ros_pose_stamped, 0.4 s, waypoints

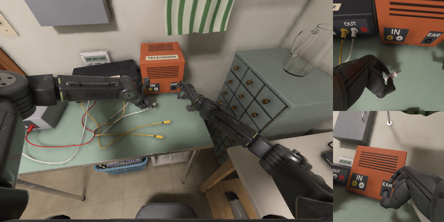R 650 -58 70, 50 66 -56, 74 0 67, 13, tips 14 21 90, 14 58 91, 5 37 62, -8 34 55, -18 33 50. L 567 70 37, -10 -66 -75, -75 -44 49, 2, tips 15 -28 90, 15 -47 92, 5 -38 53, -8 -36 47, -18 -35 43. Base. Head 0 50. Camera 129 0 527, 64 0 -77, 0 -100 0
right_pose: {position: {x: 0.6497, y: -0.0581, z: 0.0698}, orientation: {x: 0.528, y: 0.708, z: 0.469, w: 0.005}}
right_gripper: {position: 0.0135}
right_thumb: {thumb_x: 0.0145, thumb_y: 0.0212, thumb_z: 0.0902}
right_index: {index_x: 0.0144, index_y: 0.0576, index_z: 0.0913}
right_middle: {middle_x: 0.0048, middle_y: 0.0369, middle_z: 0.0622}
right_ring: {ring_x: -0.0080, ring_y: 0.0336, ring_z: 0.0551}
right_little: {little_x: -0.0178, little_y: 0.0329, little_z: 0.0499}
left_pose: {position: {x: 0.5670, y: 0.0700, z: 0.0373}, orientation: {x: 0.843, y: -0.403, z: 0.103, w: 0.340}}
left_gripper: {position: 0.0019}
left_thumb: {thumb_x: 0.0146, thumb_y: -0.0281, thumb_z: 0.0900}
left_index: {index_x: 0.0155, index_y: -0.0473, index_z: 0.0916}
left_middle: {middle_x: 0.0052, middle_y: -0.0378, middle_z: 0.0528}
left_ring: {ring_x: -0.0082, ring_y: -0.0356, ring_z: 0.0473}
left_little: {little_x: -0.0182, little_y: -0.0347, little_z: 0.0430}
base: {forward: 0.0000, left: 0.0000, turn_left: 0.000}
head: {pan: -0.002, tilt: 0.873}

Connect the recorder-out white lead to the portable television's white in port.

right_pose: {position: {x: 0.6594, y: -0.0580, z: 0.0657}, orientation: {x: 0.529, y: 0.708, z: 0.468, w: 0.005}}
right_gripper: {position: 0.0139}
right_thumb: {thumb_x: 0.0149, thumb_y: 0.0210, thumb_z: 0.0901}
right_index: {index_x: 0.0144, index_y: 0.0575, index_z: 0.0913}
right_middle: {middle_x: 0.0057, middle_y: 0.0370, middle_z: 0.0615}
right_ring: {ring_x: -0.0081, ring_y: 0.0335, ring_z: 0.0545}
right_little: {little_x: -0.0175, little_y: 0.0330, little_z: 0.0492}
left_pose: {position: {x: 0.5835, y: 0.0625, z: 0.0381}, orientation: {x: 0.880, y: -0.235, z: 0.135, w: 0.391}}
left_gripper: {position: 0.0014}
left_thumb: {thumb_x: 0.0166, thumb_y: -0.0437, thumb_z: 0.0814}
left_index: {index_x: 0.0186, index_y: -0.0332, index_z: 0.0821}
left_middle: {middle_x: 0.0052, middle_y: -0.0373, middle_z: 0.0535}
left_ring: {ring_x: -0.0084, ring_y: -0.0353, ring_z: 0.0478}
left_little: {little_x: -0.0175, little_y: -0.0334, little_z: 0.0442}
base: {forward: -0.0002, left: 0.0001, turn_left: 0.000}
head: {pan: 0.000, tilt: 0.872}
